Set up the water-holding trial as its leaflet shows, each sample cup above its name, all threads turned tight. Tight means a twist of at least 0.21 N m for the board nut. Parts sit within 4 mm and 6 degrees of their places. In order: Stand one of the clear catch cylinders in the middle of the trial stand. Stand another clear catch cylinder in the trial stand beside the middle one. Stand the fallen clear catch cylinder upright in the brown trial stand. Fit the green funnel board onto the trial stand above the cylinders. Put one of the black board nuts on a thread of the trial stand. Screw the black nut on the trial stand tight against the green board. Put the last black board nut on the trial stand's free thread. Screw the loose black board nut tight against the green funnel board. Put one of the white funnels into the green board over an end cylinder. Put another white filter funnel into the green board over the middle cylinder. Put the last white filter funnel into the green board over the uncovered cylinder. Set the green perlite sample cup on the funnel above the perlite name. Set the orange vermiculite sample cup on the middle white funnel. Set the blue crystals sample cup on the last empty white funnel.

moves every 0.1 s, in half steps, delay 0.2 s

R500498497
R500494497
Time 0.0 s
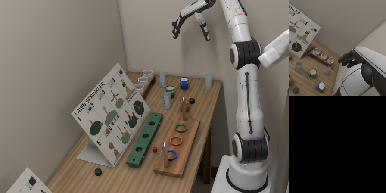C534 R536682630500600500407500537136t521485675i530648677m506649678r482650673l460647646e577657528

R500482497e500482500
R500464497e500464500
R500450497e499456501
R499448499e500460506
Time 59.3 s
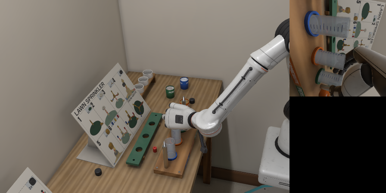C534 R515742546515554583402499519040t521535677i534596678m509597679r485561580l469560572e610631507

R501476501t500489500i500513500m500512499r501497510l500498505
R501458501m500506500r501499505l501498508
R501442501r500500503
R497438500497500500500r499500503l501498504
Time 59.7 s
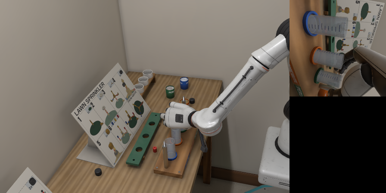C534 R515740546515554583402499518065t521524677i534609678m509610678r486559587l469557578e612631507

R476450498487502504500l501500502
R453464498476504507500
R442480497469504508500r500499502
R438486496466504511500
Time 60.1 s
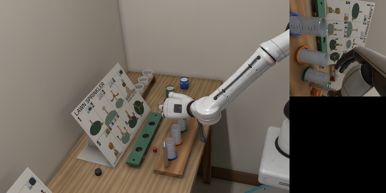C534 R511728545515560579402499519069t521521677i534612678m509612678r485558592l470555584e619629509

R441492496464504512500
R442498497464504512500
R446508499464504512500
R450516500464504512500
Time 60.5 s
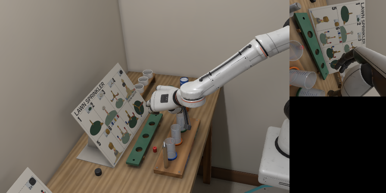C534 R498727542514578560403499523069t521521677i534612678m509612678r486557593l470556584e615630511

R455522502466502513500
R456528501466502513500
R462534501464504512500
R463540502464504512500
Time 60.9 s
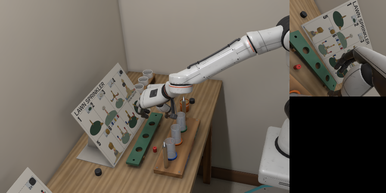C534 R487732541509592538404499526069t521521677i534612678m509612678r486557593l470556584e609631513

R467542504466504513500
R470544504467504512500
R479538504473504509500
R486528503480504508500
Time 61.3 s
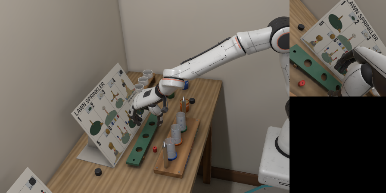C534 R479740539505599516404500529069t521521677i534612678m509612678r486557593l470556584e603633515

R494516503489502505500
R501506501
R503500500499500501500
hold
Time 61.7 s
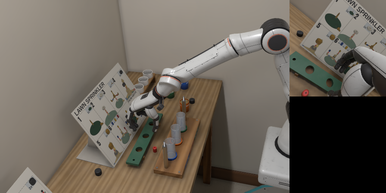C534 R474746539501600501405501531069t521521677i534612678m509612678r486557593l470556584e599635518

hold
R504514499
R506528497
R506536497
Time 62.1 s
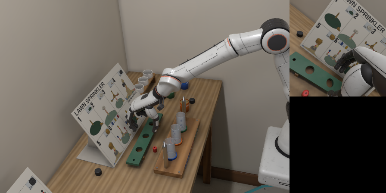C534 R474746539500600500405500531069t521521677i534612678m509612678r486557593l470556584e598636518

R504534499
R504534499
R503526500
R501512501
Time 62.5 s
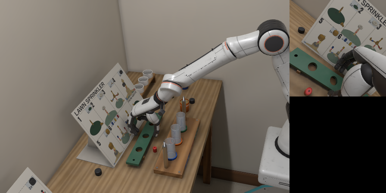C534 R475753538500600500405500531069t521521677i534612678m509612678r486557593l470556584e596637519

hold
hold
hold
R503498500
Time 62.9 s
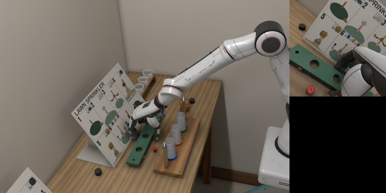C534 R475757538500600500405500531069t521521677i534612678m509612678r486557593l470556584e594638519

Rt500503500i500498500m500497500
Rt500505500i500495500m500495500
Rt500505500m500495500
Rt500504500i500496500m500495500
Rt500504500i500496500m500494500
Rt500504500i500496500m500500499
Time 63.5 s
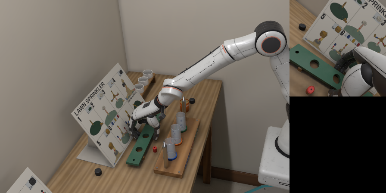C534 R475757538500600500405500531061t521525677i534608678m509608678r486557593l470556584e594638519

Rt500499500i500496500
Rt500504499i500499500m500496499
Rt501514498i499495499m500491499r500500497l500500497
Rt502523495i499491498m500488497r500500496l501500496
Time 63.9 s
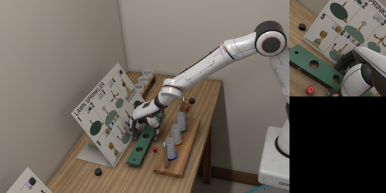C534 R475757538500600500405500531056t521527677i534604678m509605677r486557593l470556584e594638519

R503494500t502525495i499489498m500488497r500500496l501501496
R504478499t502525495i499488498m500487497r500500496l501501496
R507456499r500501496
R514434497r500501496l500501497
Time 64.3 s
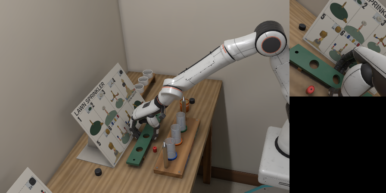C534 R475757538500600500405500531052t521530676i534603678m509603678r486557589l470556580e594637519

R518420496r500501496l500501497
R521414493
R523412492m499487496r500501496l500501497
R524412493
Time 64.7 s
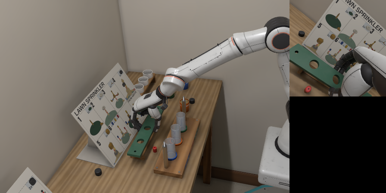C534 R479741537500600500405500531052t521529677i534603678m509603678r486558583l469558575e605633517

R527416493
R533416491r499502498l500501499
R543424487
R557442481
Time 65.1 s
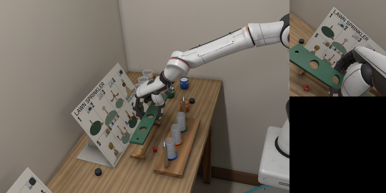C534 R483725536499600500405499531052t521529677i534603678m509603678r486559580l469559573e613630516

R570468477
R577492473
R577508473499500499500
R565516479
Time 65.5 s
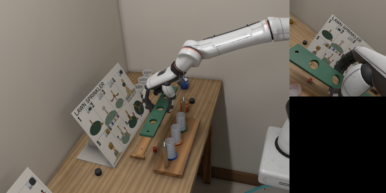C534 R496714532499600501405499531052t521529677i534603678m509603678r485560579l469560572e628628513

R550514485
R528508492
hold
hold
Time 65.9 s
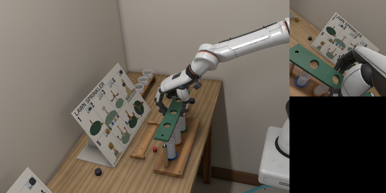C534 R509717528499600500405499531052t521529677i534603678m509603678r485560579l469560572e642628511

hold
hold
hold
R501500499
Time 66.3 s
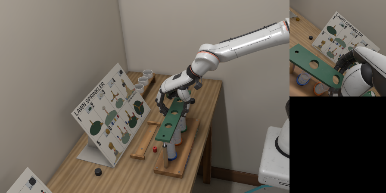C534 R509718528500600500405500531052t521529677i534603678m509603678r485560579l469560572e642628511

R501500499501498499500
R500500500
R499500499501500499500
R500502500
R500504500
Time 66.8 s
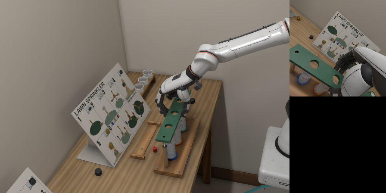C534 R509718527501600501405501530052t521529677i534603678m509603678r485560579l469560572e641628512

R501506501
R503506500
R503506500
R501506501
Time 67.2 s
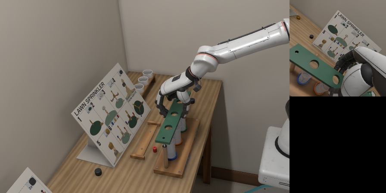C534 R509720527501600501405501531052t521529677i534603678m509603678r485560579l469560572e640628512

R501508501
R501508501
R501508501
R501508501
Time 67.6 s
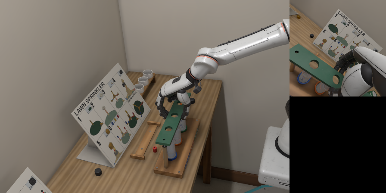C534 R509721527501600501405501531052t521529677i534603678m509603678r485560579l469560572e640628512

R503510500
R503510500
R500510500t500525495i499489498r500501500
R500510500
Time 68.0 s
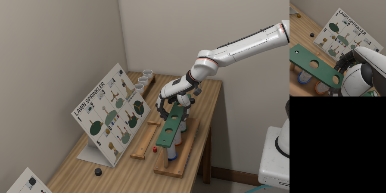C534 R509724527501600501405501531052t521529677i534603678m509603678r485560579l469560572e639628512

R503510500
R503508500
R501508501
hold
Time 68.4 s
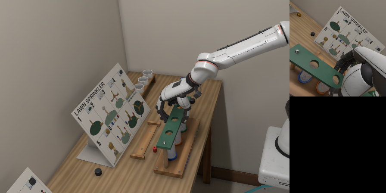C534 R509727527501600501405501531052t521529677i534603678m509603678r486561580l469560573e638628512

R501498501
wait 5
Rt501516497i499493499m500491497
Rt500504500i500498500m500498500
Rt500499500i500501500m500501500
Rt500499500i500501500m500501500
R503498500t500499500i500502500m500502500
Rt500498500i500502500m500502500
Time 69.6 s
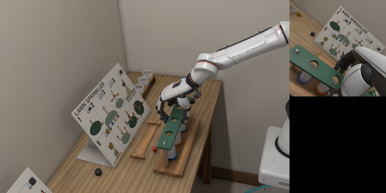C534 R509727527501600501405501531056t521527677i534604678m509604678r486561580l469560573e638628512

Rt500494500i500507500m500507500r500499502l500499502
Ri500507500m500507500r500500505l501497507
R500496500i500504500r500498505l501498504
R500492500i500501500m500501500r500496506l502497505
R501482501r500497506l501498504
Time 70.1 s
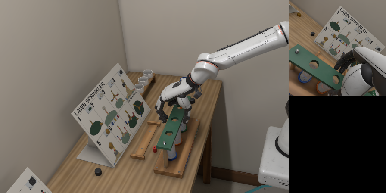C534 R509726527501600501405501531068t521522677i534611678m509611678r486560582l469558576e638628512

R503468503r500498505l501498504
R503452509r500500503l501500503
R507446516r500500503
R511456526l500501502
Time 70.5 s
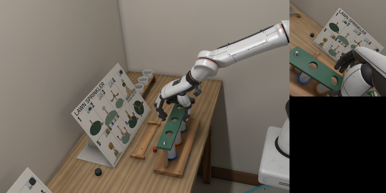C534 R509721527501600501405500531070t521521677i534612678m509612678r486556590l470554582e641628512

R512468533r500501502
R507484524
Rr500500501
hold
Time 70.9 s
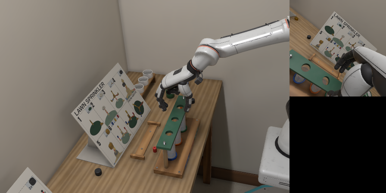C534 R510713533501600501405500530070t521521677i534612678m509612678r486557593l470555584e643628511

hold
hold
Rt501496500i499506501m500494497
Rt500485501i495518502m498470482
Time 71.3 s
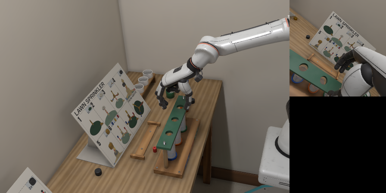C534 R510713533501600501405501531070t521521677i534612678m509612678r486557594l470555585e643628511

Rt501478501i494524501m499454455
Rt501476499i492526497m501464443
Rt500480497i492518496m502483457
Rt500487497m501499479
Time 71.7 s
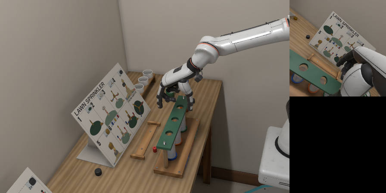C534 R510713533501600501405501531083t522498678i527639679m508565630r486557594l470555585e643628511

Rt500493499m500500489
hold
Rm500499497
hold
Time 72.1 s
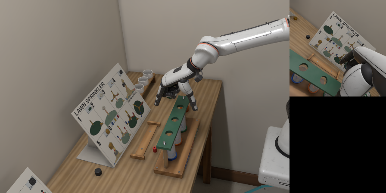C534 R510713533501600501405501531100t522484675i521649676m509563607r486557594l470555585e643628511

R504498504t499508502i500497501
R509498524t499514502i500492502
R517498550t500515501i500489502
R527500577500498500500t500511500i500488501
R532500594t500509500i500489500
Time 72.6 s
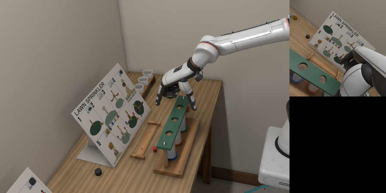C534 R511713535501600501405501530090t521492677i521645677m509562605r486557594l470555585e643628511

R536498604t500511500i500490500
R536498604t500511500i500490500
R535502603t500509500i500489500
R535508603t500509500i500490500
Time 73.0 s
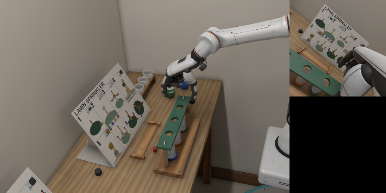C534 R517713554501600501404501529066t521508677i521628678m509562605r486557594l470555585e642628509

R535520600t500508500i500490500
R535534594t500509500i500489500
R531550590501500501500t500509500i500488500
R528562581t500509500i500488500
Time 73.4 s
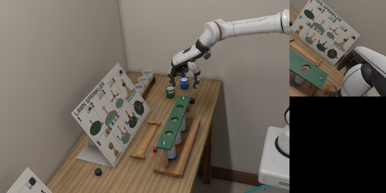C534 R524716579501600500404500529045t521521677i521613678m509562605r486557594l470555585e634628512

R525574570t500509500i500494500
R524584563501500499500t500504500i500495500
R522588557t500500499i500497499
R520586553503500500500t500504499i500493499m500500499r500500498l501500499
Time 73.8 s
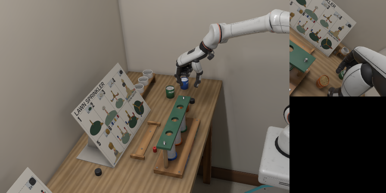C534 R529728594500600500404500529029t521531677i522601679m509562605r486557594l470555585e628628519

R515570541t500502500i499499500m500500501r500501500l501500500
R511550529m500500501r500500501
R507526516r500500501l500500501
hold
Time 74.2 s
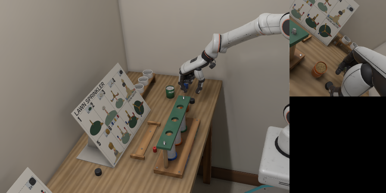C534 R532747607500600500404500528023t521535677i521597678m509562605r486557594l470555584e619631532

R500498497
hold
hold
hold
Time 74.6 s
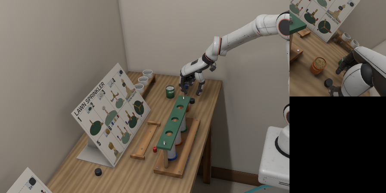C534 R533749608500600500404500528024t521534677i521598678m509562605r486557594l470555585e619631533

R500498497
hold
hold
hold
R503520494
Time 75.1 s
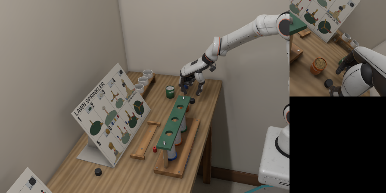C534 R533749608500600501404500528024t521534677i521598678m509562605r486557594l470555585e619631532

R504540493
R504548493
R503536497
R501522499500498500500
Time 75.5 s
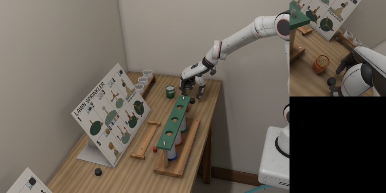C534 R533756607500600500404500528024t521534677i521598678m509562605r486557594l470555585e617632535

hold
hold
R501498499
Rt500504500i500496500
Rt500506500i500494500
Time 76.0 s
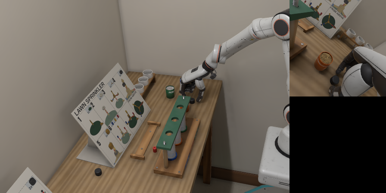C534 R533759607500600500404500528024t521534677i521598678m509562605r486557594l470555585e616633536

Rt500506500i500493500
Rt500505500i500493500
Rt500505500i501493500
Rt500504500i501493500
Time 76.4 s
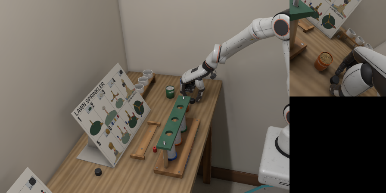C534 R533759607500600500404500528014t522541677i522591679m509562605r486557594l470555585e616633536

Rt500501499i500496499
Rt500506498i500493497m500500498r500500498l500500498
R501500499t501512497i501489496m500499495r500500496l501500496
Rt501514496i502489496r500500496
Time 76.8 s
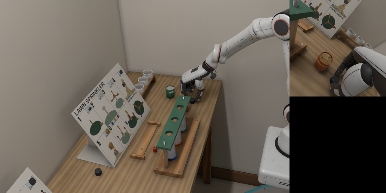C534 R533759607500600500404500528012t521541677i522587679m509562606r486557594l470555585e616633536

R501496499i502489497m500500495r500500496l501501496
R501476499m500500495r500500496l501501496
R500452500m500500496r500500496
R500426500t501512497i501487496m500500496r500501496l500501497
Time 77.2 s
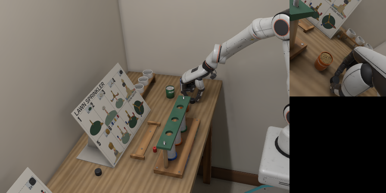C534 R533758607500600500404500528010t521543676i522587678m509562599r486557589l470556580e616633536

R500408500m500500496r500501496l500501497
R500396500m500500496r499501496l500501497
R500392497m500500496r499501497l500501497
R496394487
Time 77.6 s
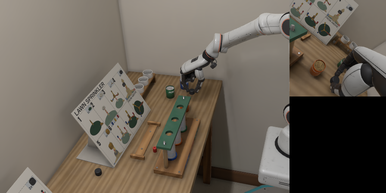C534 R533741607500600501404499528009t521544676i522587678m509562594r487558583l470558575e621631530

R491398473m500501497r500502498l500501498
R483414447
R475428427
R471456412m500501500r499502499
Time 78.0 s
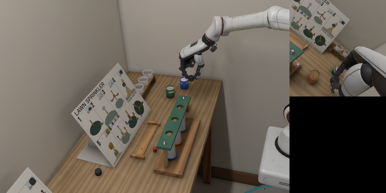C534 R532720603500600501404500528010t521544676i522587678m509563590r486559580l469559572e627629522

R467476402
R465490397
R465496400
R465500397
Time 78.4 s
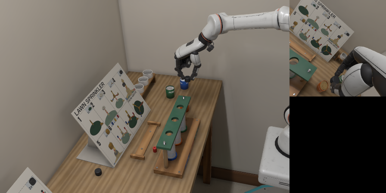C534 R526711583500600501404500528010t521544676i522587678m509564589r485561580l469559572e634628512

R465500397
R465498397
R465498397
R465500400
